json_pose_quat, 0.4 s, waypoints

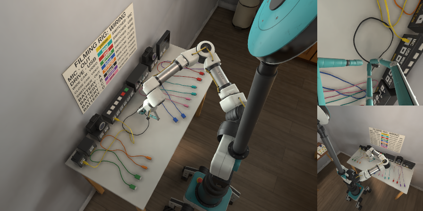R 580 -130 70, 36 -7 -93, 91 -20 37, 15, tips 0 -29 167, 6 2 199, -6 0 199. Base. Camera 146 500 1367, 25 -47 -85, -88 -47 0
{"arm": {"position": [0.580, -0.130, 0.070], "rotation": [0.144, 0.765, 0.617, 0.119], "gripper": 0.015, "thumb": [0.000, -0.029, 0.167], "index": [0.006, 0.002, 0.199], "middle": [-0.006, 0.000, 0.199]}, "base": [0.000, 0.000, 0.000]}

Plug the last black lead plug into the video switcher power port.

{"arm": {"position": [0.627, -0.139, 0.053], "rotation": [0.137, 0.697, 0.690, 0.137], "gripper": 0.028, "index": [-0.016, -0.003, 0.190], "middle": [0.016, -0.003, 0.190]}}
